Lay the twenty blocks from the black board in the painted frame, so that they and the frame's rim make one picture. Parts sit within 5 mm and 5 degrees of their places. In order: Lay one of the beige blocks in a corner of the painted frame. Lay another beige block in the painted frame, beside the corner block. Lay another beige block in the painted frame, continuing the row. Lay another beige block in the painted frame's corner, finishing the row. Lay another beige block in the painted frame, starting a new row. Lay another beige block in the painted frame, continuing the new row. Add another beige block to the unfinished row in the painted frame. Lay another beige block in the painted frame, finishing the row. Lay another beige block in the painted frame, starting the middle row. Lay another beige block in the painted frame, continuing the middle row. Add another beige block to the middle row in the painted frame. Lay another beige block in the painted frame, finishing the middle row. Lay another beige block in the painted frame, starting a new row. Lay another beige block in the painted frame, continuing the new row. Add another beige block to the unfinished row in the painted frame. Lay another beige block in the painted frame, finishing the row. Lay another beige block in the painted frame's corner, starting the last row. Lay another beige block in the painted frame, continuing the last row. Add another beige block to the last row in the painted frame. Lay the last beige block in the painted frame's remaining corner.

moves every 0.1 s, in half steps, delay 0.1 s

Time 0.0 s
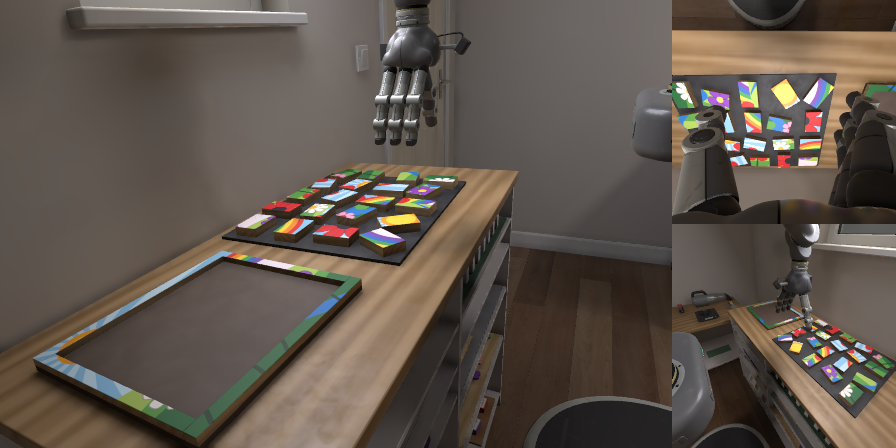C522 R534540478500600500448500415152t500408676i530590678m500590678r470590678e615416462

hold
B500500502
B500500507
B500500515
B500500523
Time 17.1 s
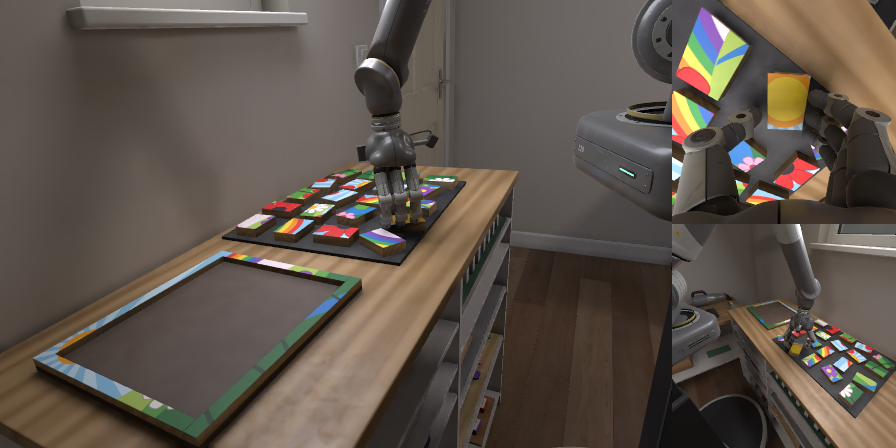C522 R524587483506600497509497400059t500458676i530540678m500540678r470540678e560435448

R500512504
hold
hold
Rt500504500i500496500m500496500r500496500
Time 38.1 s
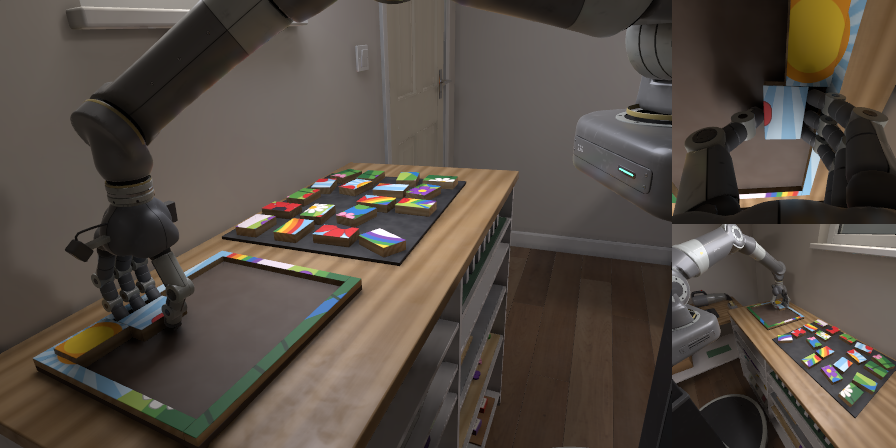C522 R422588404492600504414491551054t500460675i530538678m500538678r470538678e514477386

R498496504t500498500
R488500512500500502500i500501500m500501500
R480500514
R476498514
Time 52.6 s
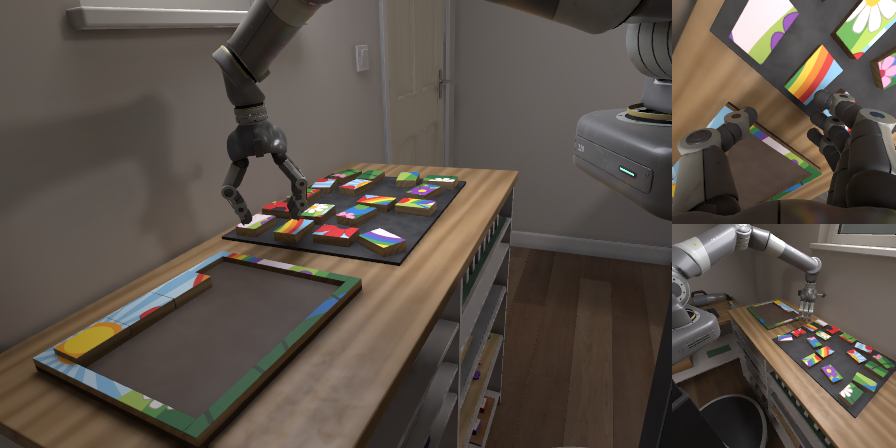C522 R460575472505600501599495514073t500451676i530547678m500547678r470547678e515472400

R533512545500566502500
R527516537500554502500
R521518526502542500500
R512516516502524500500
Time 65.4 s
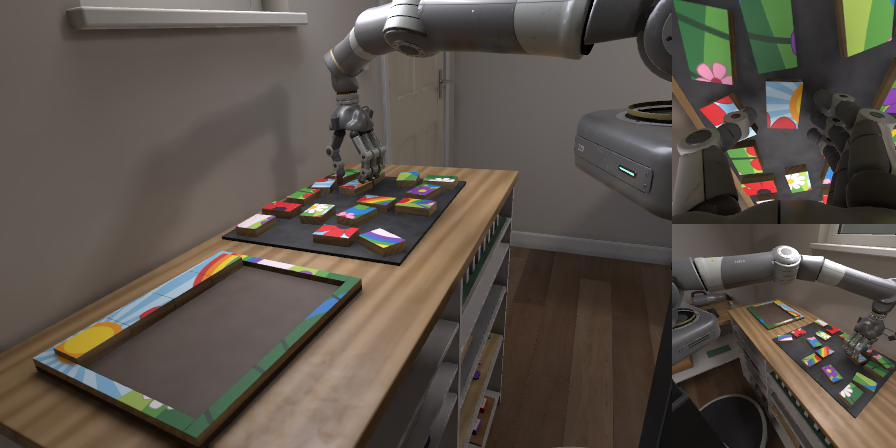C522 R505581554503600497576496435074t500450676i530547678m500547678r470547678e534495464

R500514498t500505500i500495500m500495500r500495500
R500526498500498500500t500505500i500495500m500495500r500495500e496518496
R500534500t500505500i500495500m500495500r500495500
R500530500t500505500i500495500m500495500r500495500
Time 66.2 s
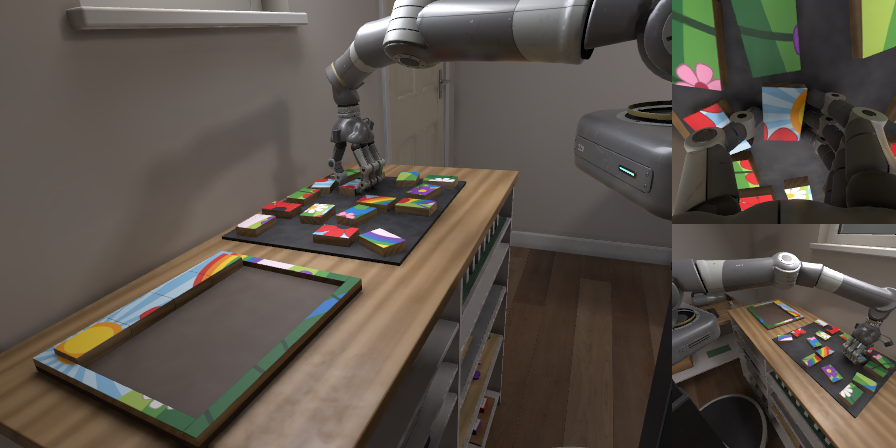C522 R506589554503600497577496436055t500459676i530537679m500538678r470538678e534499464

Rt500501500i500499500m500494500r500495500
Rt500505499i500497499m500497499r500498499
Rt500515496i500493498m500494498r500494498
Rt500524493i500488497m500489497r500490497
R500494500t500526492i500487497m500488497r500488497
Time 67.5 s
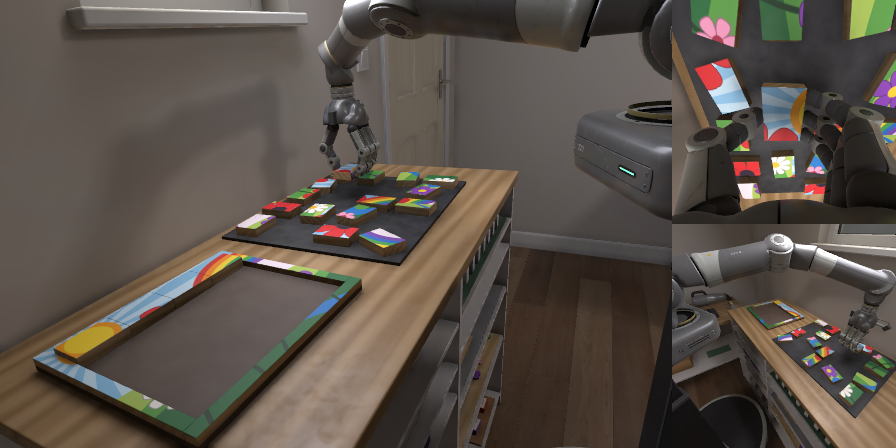C522 R502576546502600499585497448048t500462675i530533678m500534678r470534678e526485451

R439500369500430498500e466450391
R441500369500428498500e476454398
R441500367498428498500
R441498369498430498500
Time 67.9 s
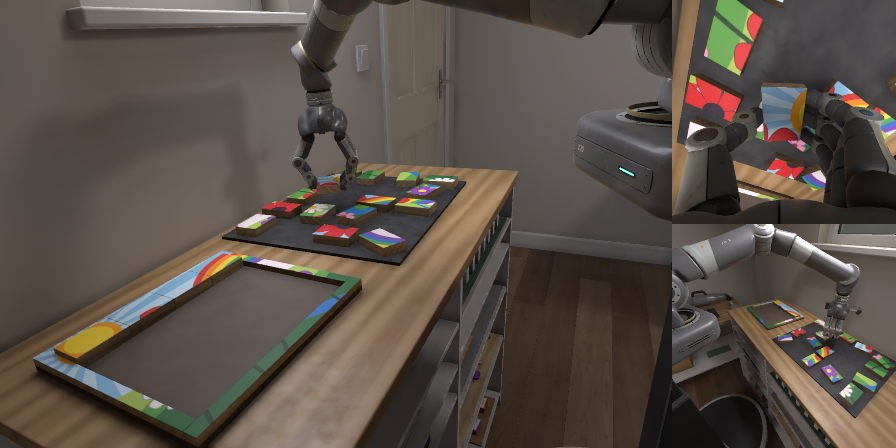C522 R489576518503600501600497498048t500462675i530533678m500534678r470534678e519473427

R441498369500430498500
R441500369500430498500
R441500369498430500500
R442500371498430500500
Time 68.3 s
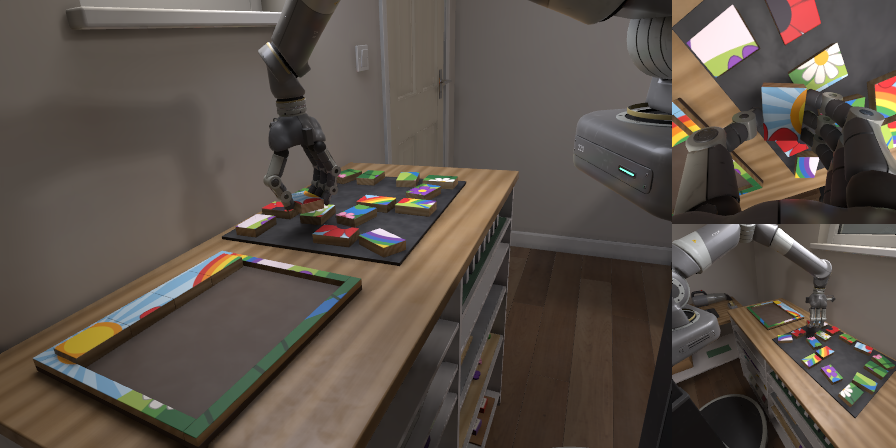C522 R474576485503600503582496557048t500462675i530533678m500534678r470534678e519463407

R442500371500430500500
R440500371500430500500
R440498371498432498500e509492446
R440500371498432498500
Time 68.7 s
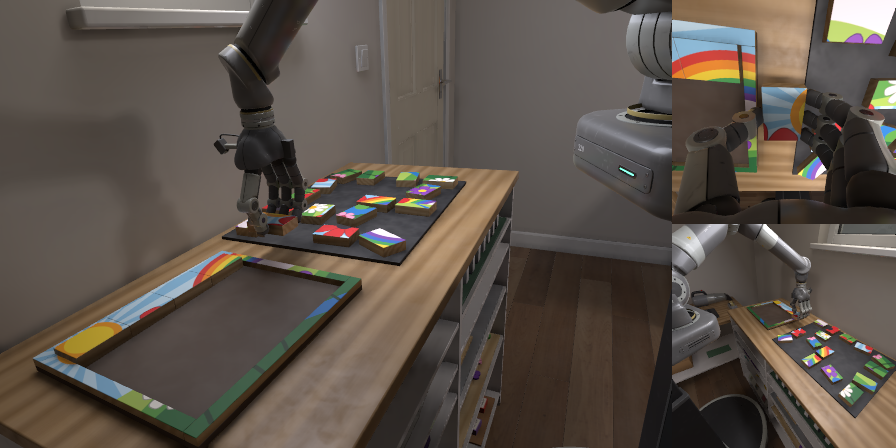C522 R461576456501600504540496592048t500462675i530533678m500534678r470534678e522457394

R441500369498430500500
R443500369500430502500
R442498371500430502500
R440500371498430500500
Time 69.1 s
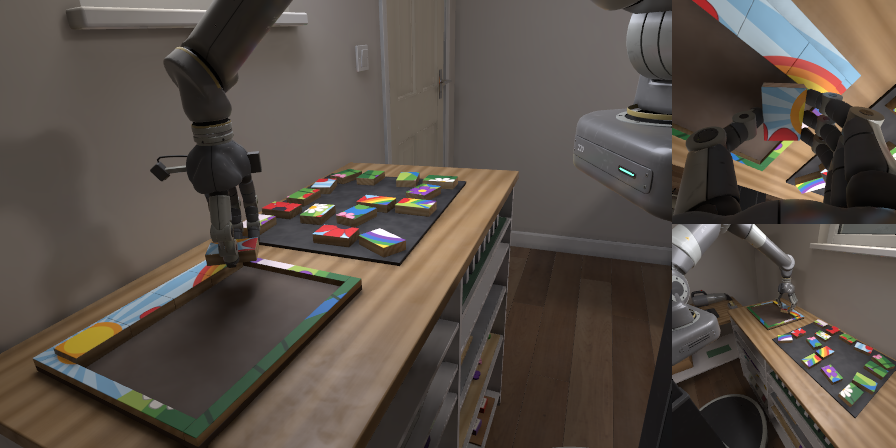C522 R448576427499600504487496599048t500462675i530533678m500534678r470534678e524457384

R440504371498430500500
R442508373500430500500
R444510377500434500500
R452514395498446502500
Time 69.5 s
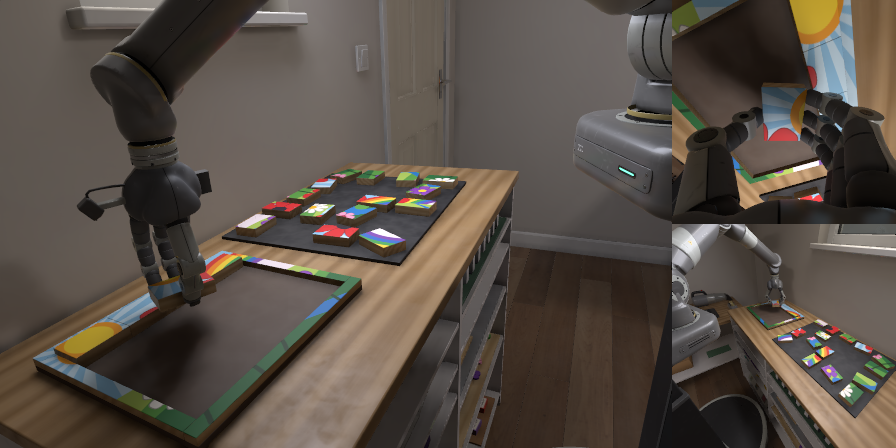C522 R435576398498600503437496577048t500462675i530533678m500534678r470534678e522462377

R464518421498458502500
R479516456500474502500
R492512482500490502500
R498508496498498500500
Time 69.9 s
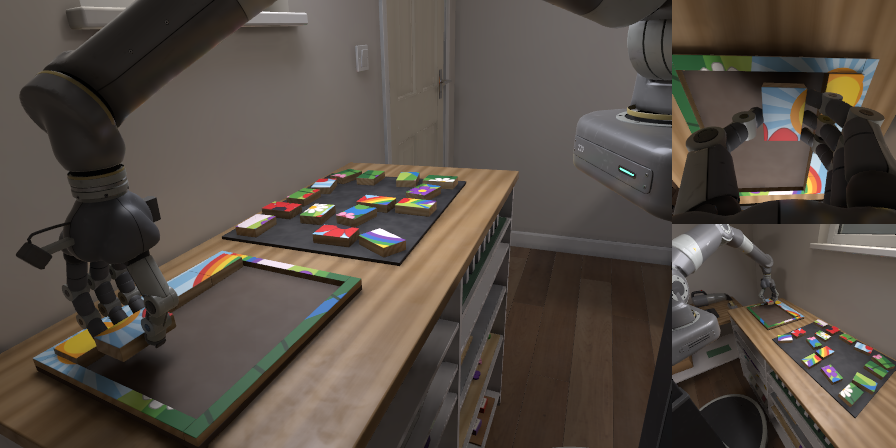C522 R427580380497600502416496553048t500462675i530533678m500534678r470534678e519471374

hold
R500500502
R502500500
hold
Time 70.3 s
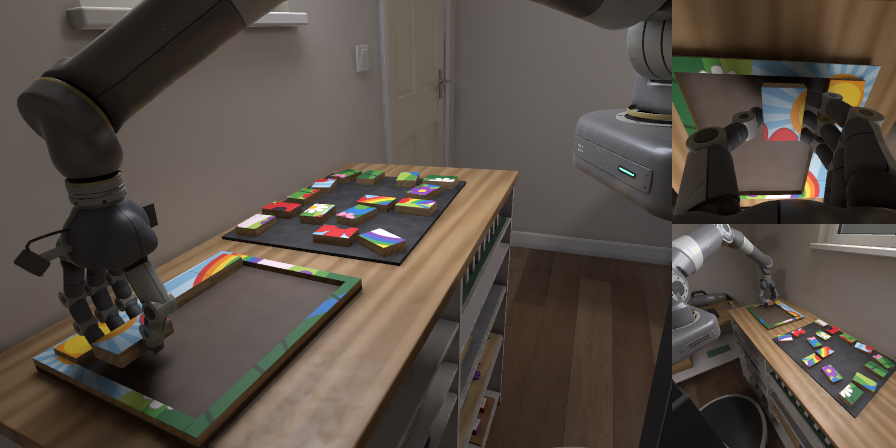C522 R426581379497600502414496551048t500462675i530533678m500534678r470534678e519472374

hold
R498506502
R496512502
R496526502
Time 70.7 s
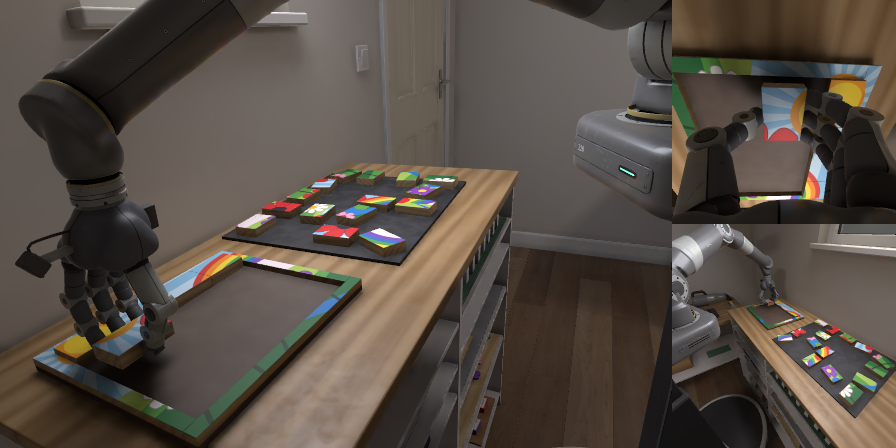C522 R426582379497600502414496551048t500462675i530533678m500534678r470534678e518473375

R500536500
R498530496
R496516494
R498508496
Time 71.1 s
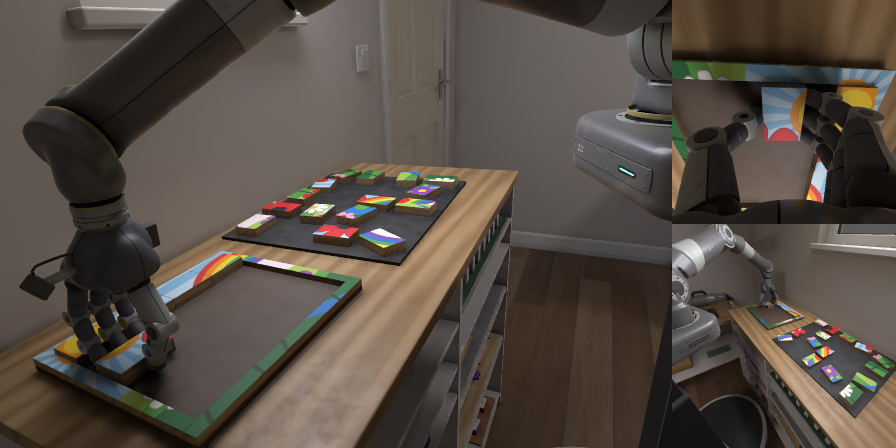C522 R425588379497600502414497551048t500462675i530533678m500534678r470534678e517477375

R498502498500500502500
hold
hold
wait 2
R500498500502500502500t500512498i500493499m500493499r500494499
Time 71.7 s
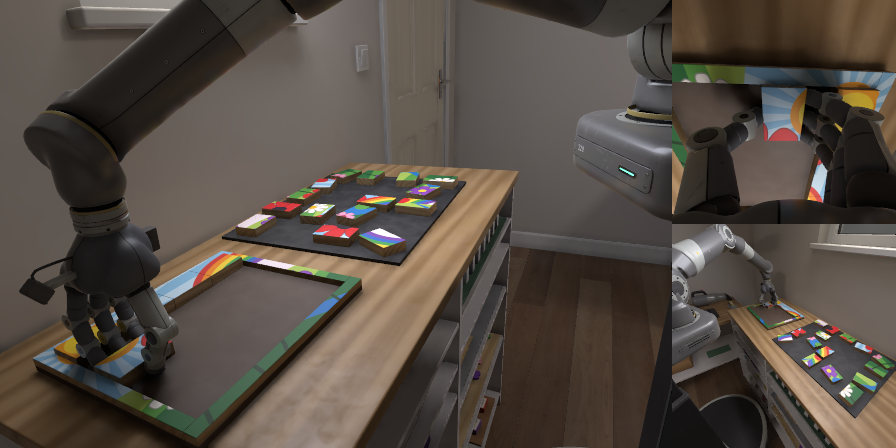C522 R425589379496600502414496552048t500462675i530533678m500534678r470534678e517478374

R500498500504500504500t500499500i500499500m500499500r500499500
R502494498504500506500t500499500i500501500m500501500r500501500
R502492498506500508500t500498500i500503500m500503500r500503500
R504488498510500516500t500497500i500504500m500504500r500504500e525468460
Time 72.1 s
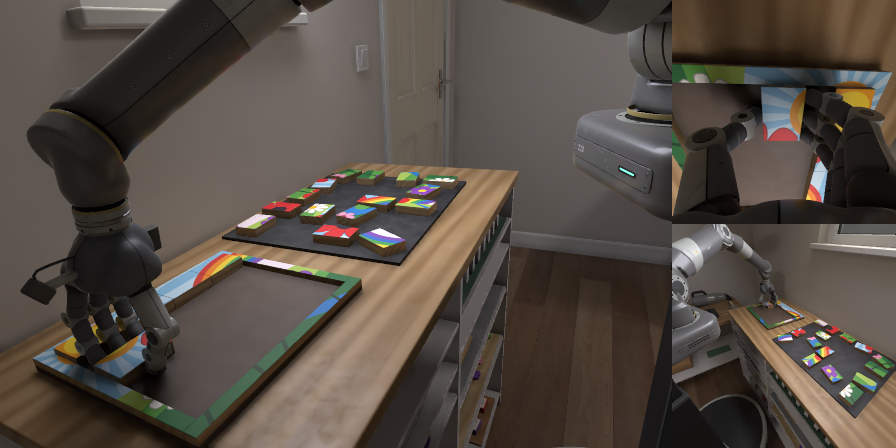C522 R425588379493600504415491551052t500460676i530535679m500535678r470535678e518476373

R504484496512500520500r500504500
R504488498510502514500t500498500i500505500m500504500
R496494504t500499500i500503500r500502500
R484500512502500502500
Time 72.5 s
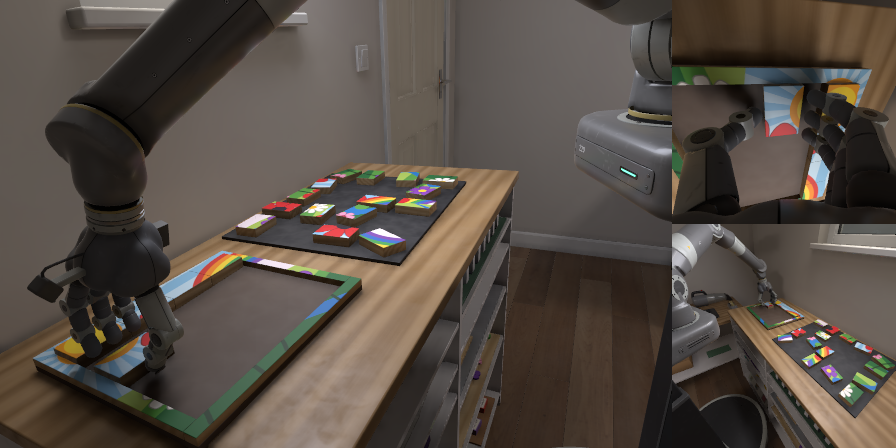C522 R425586378482598511417478551058t500458676i530539679m500539678r470539678e523469365

R474500517
R472500519
R470500519
R478500514
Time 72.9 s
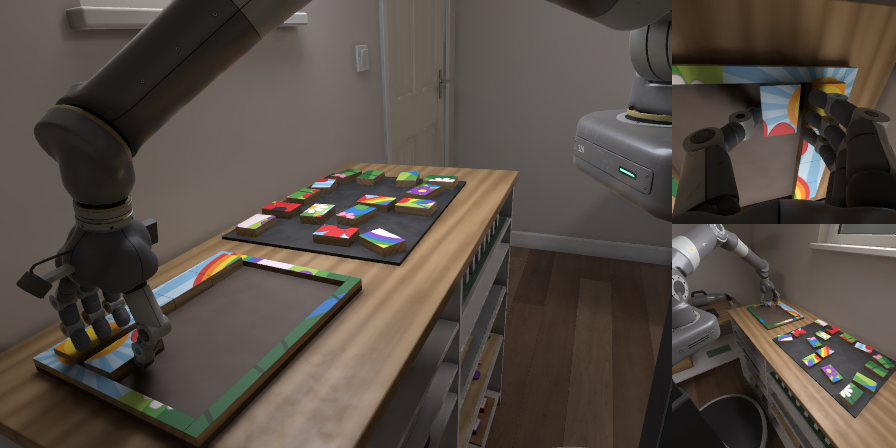C522 R420586382481598512417478551059t500457676i530540679m500540678r470540678e521473367

R490500506
hold
R498500500
hold
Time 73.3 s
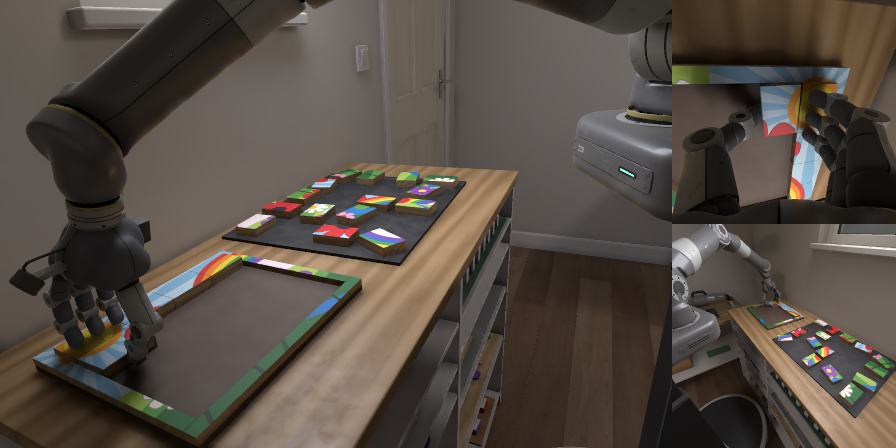C522 R417586383481598512417478551059t500457676i530540679m500540678r470540678e519475369

Ri500500499
hold
R502496500t500493500i500508500m500507500r500508500
R500492500i500508500
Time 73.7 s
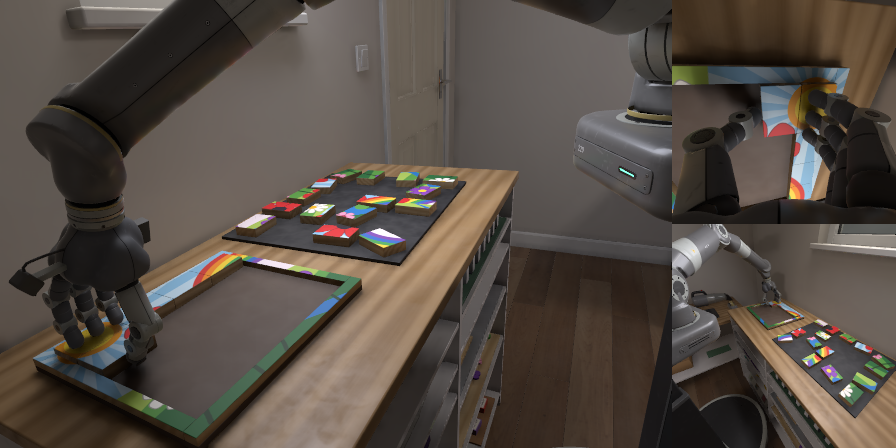C522 R417586383481597512417478551060t500457676i530540678m500541678r470540678e519476369

R502482502
R504466504500498500500
R514458518500490498500
R535462543498478496500
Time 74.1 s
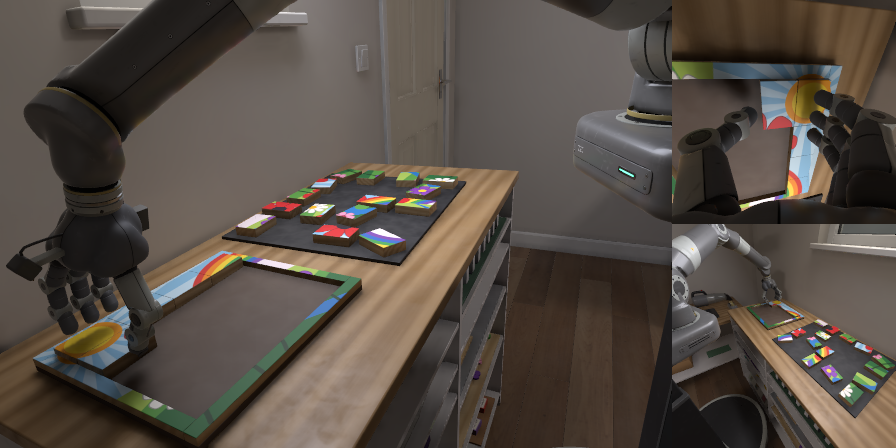C522 R418580384481597511416478549072t500451676i530548678m500547678r470547678e520472369

R555472571498464496500
R574486593498452494500
R588496606498444492500
R590500612498442492500
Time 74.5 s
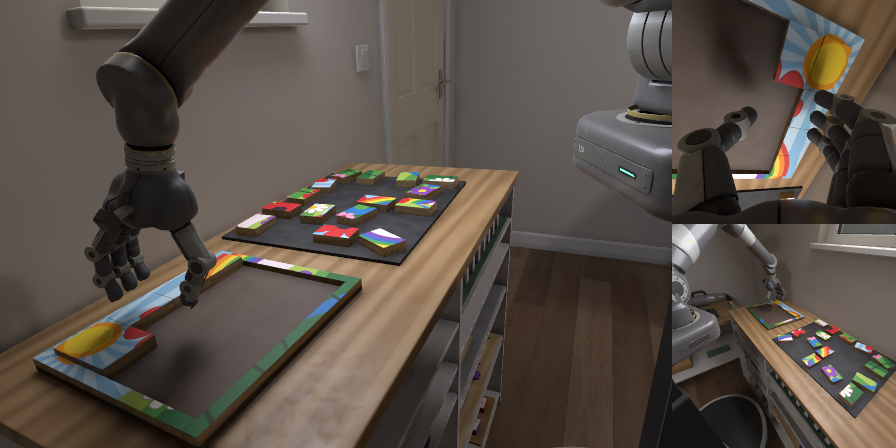C522 R431575401482598505404481521073t500451676i530548678m500547678r470547678e525456381

R590500614498442492500
R590500612500442492500
R590498612502442492500
R590498612502442492500
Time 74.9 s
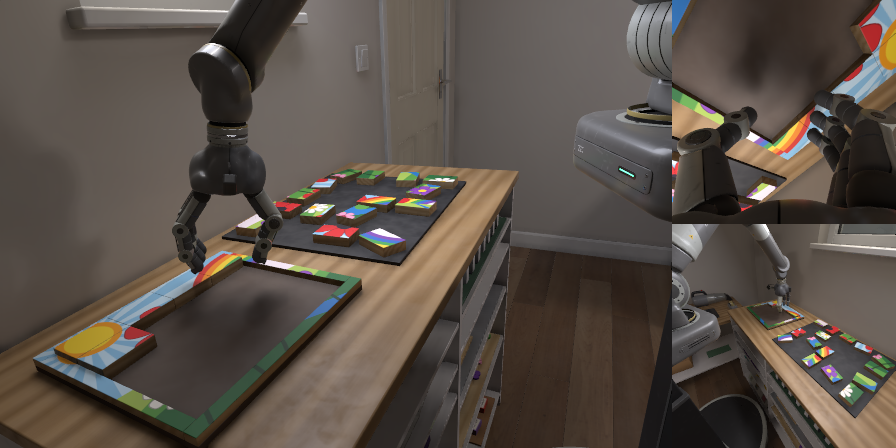C522 R452575425486599498404486477073t500451676i530548678m500547678r470547678e532443404

R590500612502442490500
R590502612502442492500
R588506610504442492500e533490569
R590510608506442492500e531494563
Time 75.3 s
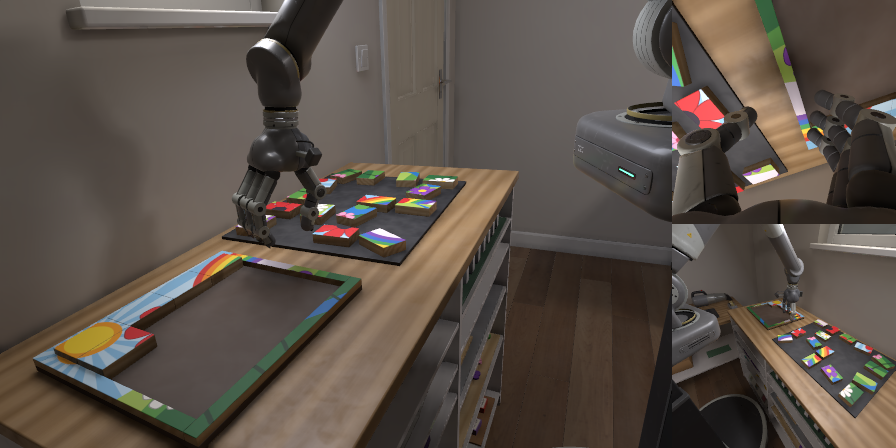C522 R472576450493600495423491436073t500451676i530548678m500547678r470547678e541438424

R580514598504448494500e531500559
R566516583504458496500
R545516557504470498500
R523516528502484498500
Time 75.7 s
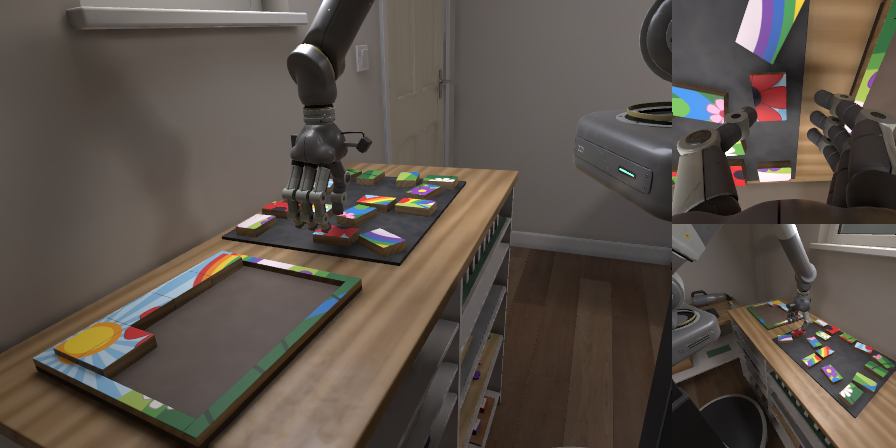C522 R488579470497600497451496413073t500451676i530548678m500547678r470547678e548437437

R508514508
hold
R500502500
hold
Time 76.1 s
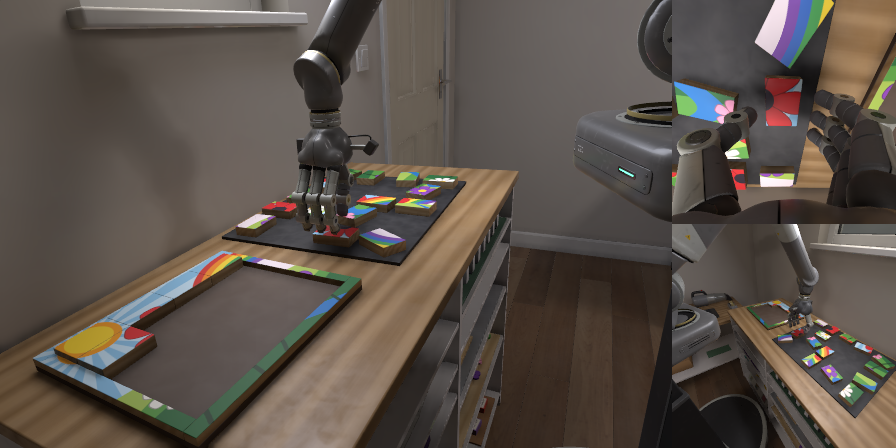C522 R490581472498600497455496411073t500451676i530548678m500547678r470547678e548439440

hold
R500506500t500503500i500497500m500497500r500497500
R502514498t500505500i500495500m500495500r500495500
R502528498t500505500i500495500m500495500r500495500
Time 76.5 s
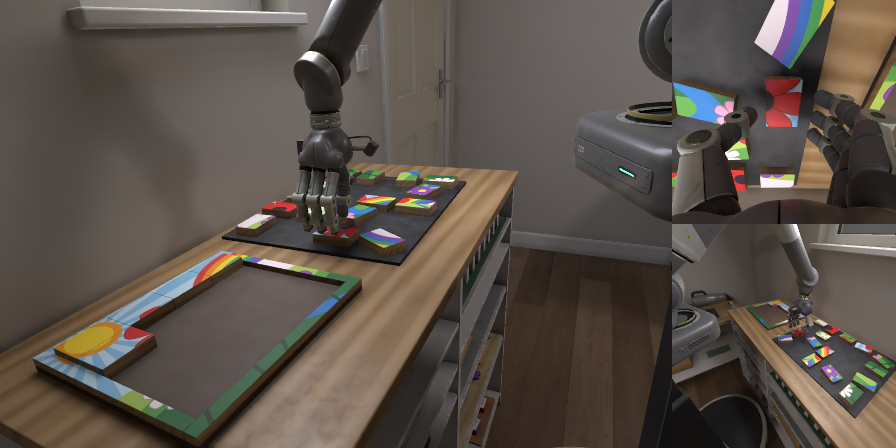C522 R490582472498600497455497411070t500452676i530546678m500546678r470546678e548439440

R502538500t500505500i500495500m500495500r500495500
R502532500t500505500i500495500m500495500r500495500
R500518500t500505500i500495500m500494500r500495500
R502508500t500505500i500495500m500494500r500495500
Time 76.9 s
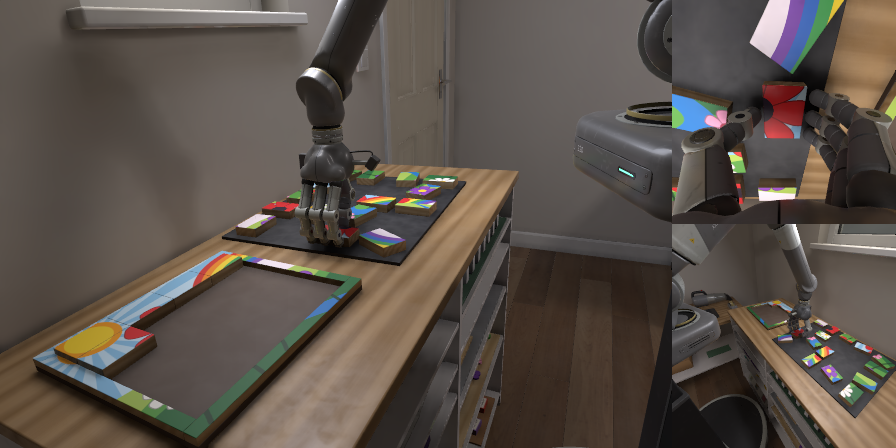C522 R491589472498600497455497411059t500457676i530540678m500540678r470540678e545442442

Rt500505500i500495500m500494500r500495500
R500500500t500505500i500495500m500494500r500495500
Rt500499500i500495500m500499500r500495500
Rt500499500i500495500r500499500
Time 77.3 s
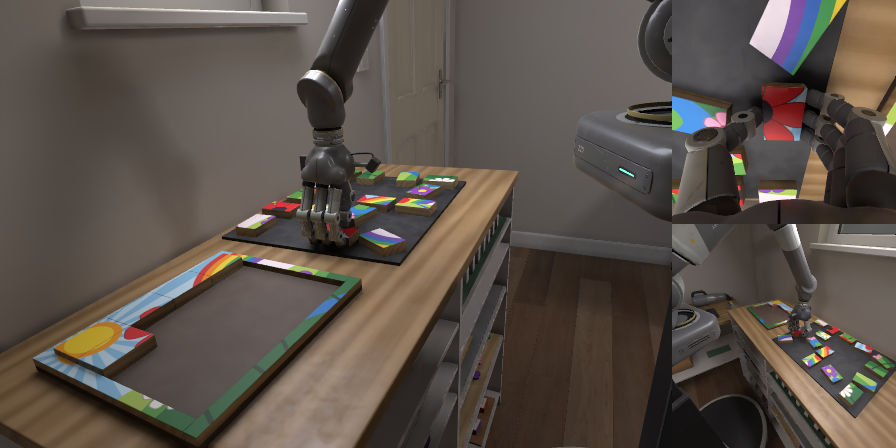C522 R491589472498600497455497411051t500460676i530535678m500535679r470535678e545443442

Rt500509498i500497499m500494498r500497499
R500500500t500520495i500493498m500489497r500492498
R500494500t500527492i500489497m500486496r500488497
R500484500
R500462498i500488497m500486497r500487497
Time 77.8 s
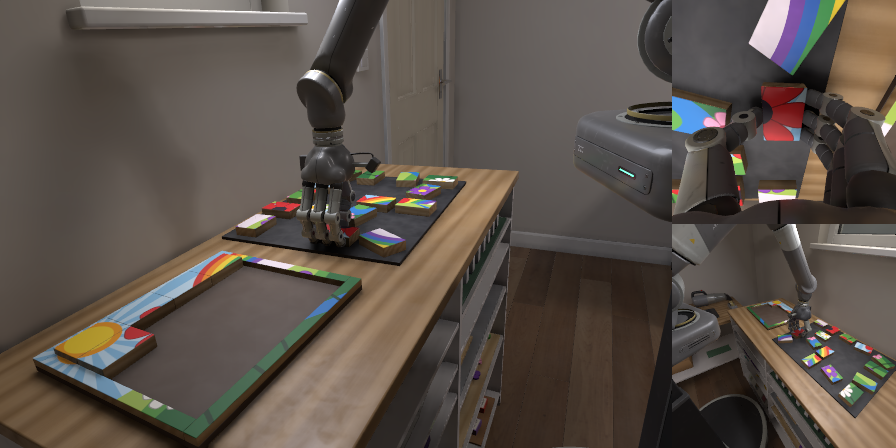C522 R491589472498600497455497411048t500462675i530534678m500533678r470534678e545443442

R496446494500502500500
R484444480500512500500
R471456459500526500500
R447476429500544500500
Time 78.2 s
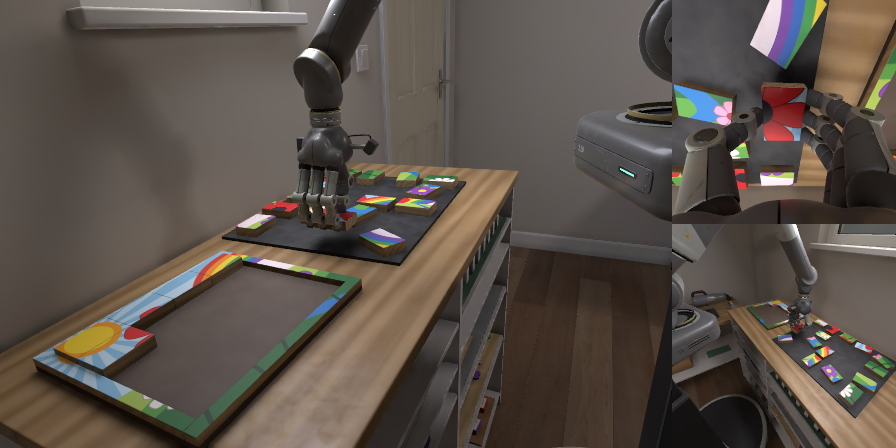C522 R490580471498600497453497412048t500462675i530534678m500534678r470534678e549437438

R430490405500560498500
R420498390500568498500
R418500386500570500500
R420500388500570502500
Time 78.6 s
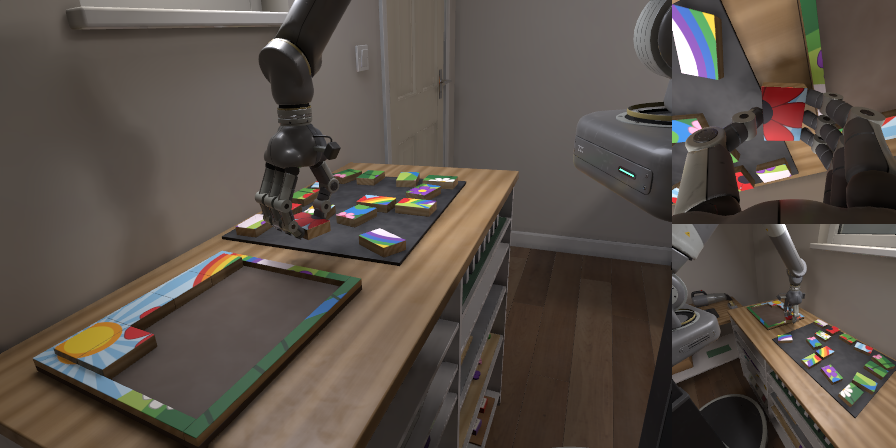C522 R477575454498600498424497435048t500462675i530534678m500534678r470534678e541437423

R418500388500570502500e456528405
R418502386500572500500
R418504386500572500500
R418508388500570502500
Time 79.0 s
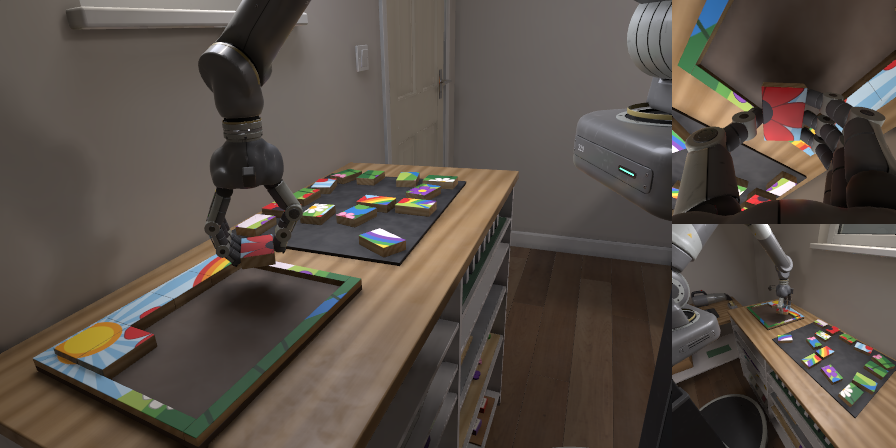C522 R457576426497600500400497491048t500462675i530534678m500534678r470534678e531443402

R422510394500566502500
R436514409500556502500
R451516431500544502500
R473514463500526502500
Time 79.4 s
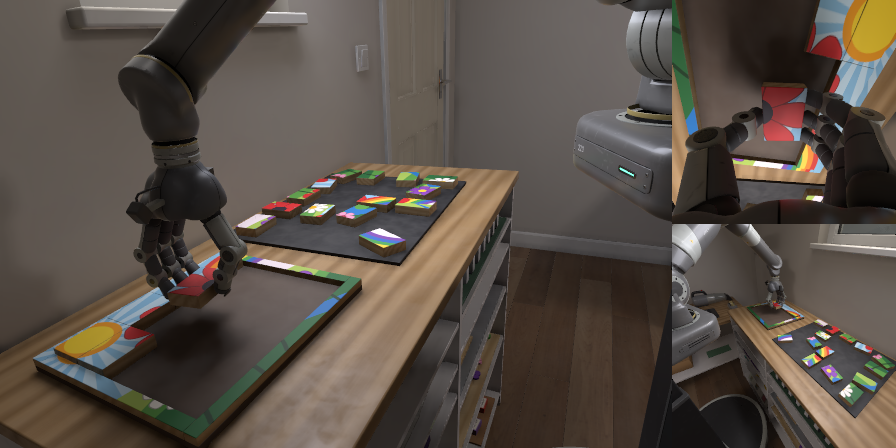C522 R440578403497600502408497540048t500462675i530534678m500534678r470534678e524456385

R488512488500510502500
R498508498
R500502500
R500500500
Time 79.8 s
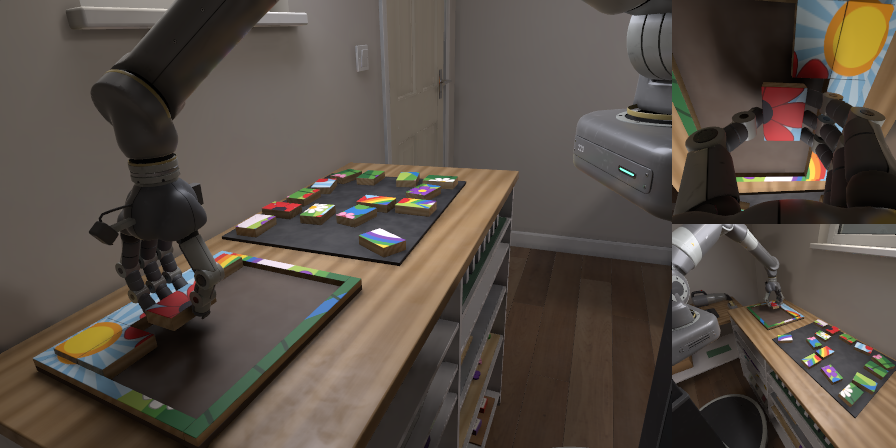C522 R436581397497600503414496551048t500462675i530534678m500534678r470534678e522461381

hold
R500500502
hold
hold
hold
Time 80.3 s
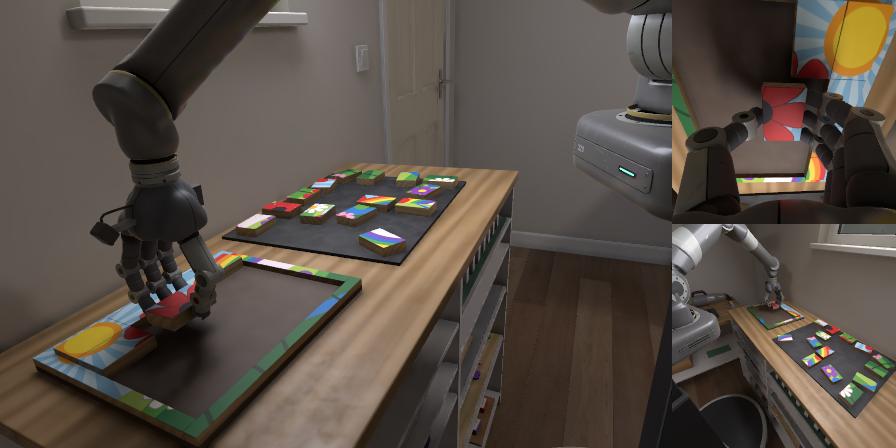C522 R436581397497600502414496551048t500462675i530534678m500534678r470534678e522461381

R498506502498500500500
R498514504
R498528502
R500536498500502500500
R498530496
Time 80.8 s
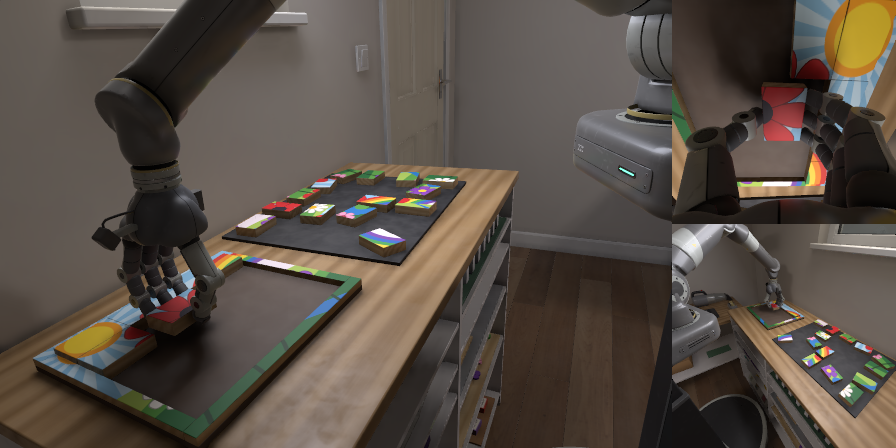C522 R436584398497600501414497551048t500462675i530534678m500534678r470534678e521463382

R496518494500500500500
R498508496
hold
hold
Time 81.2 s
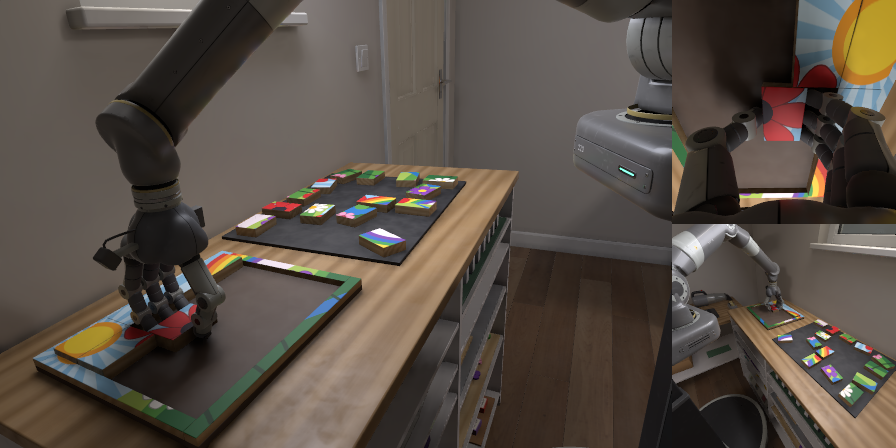C522 R435589397497600502414497552048t500462675i530534678m500534678r470534678e519467382

hold
R500500500500500502500t500512498i500494499m500493499r500494499
R500498498502500504500t500499500i500499500m500499500r500499500
R502494498504500506500t500499500i500501500m500501500r500501500
R502492498506500510500t500498500i500503500m500503500r500503500
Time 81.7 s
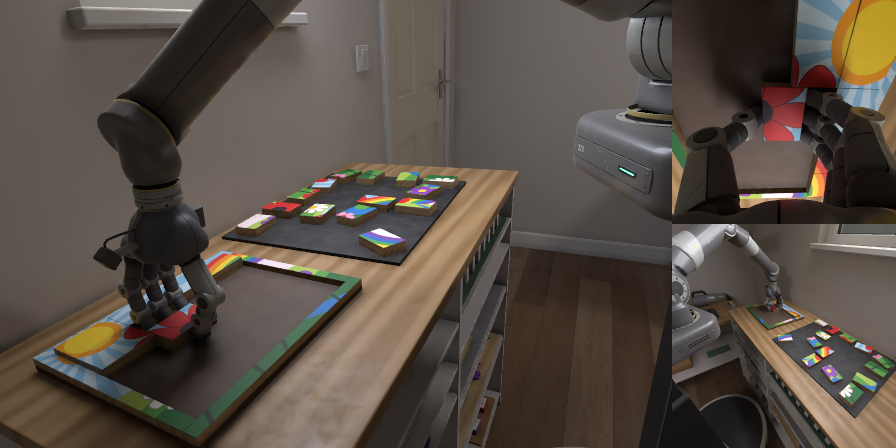C522 R435589397496600502414495552049t500461676i530534678m500534678r470534678e520466381

R502486498510500516500t500498500i500504500m500504500r500504500
R504484498514500520500t500497500
R502488498510500514500i500502500r500502500
R496494502504500506500t500499500i500503500m500503500r500502500
